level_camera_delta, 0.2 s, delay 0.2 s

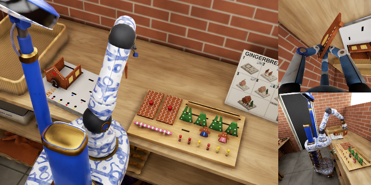R -33 1159 1401, 0 92 40, -100 4 -9, 4, tips 0 -14 146, 5 5 146, -7 5 145. Base. Camera 2216, 2 72 70, 100 -3 0

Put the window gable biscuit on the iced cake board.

R427496527500465500496t500510495i488492492m509494494
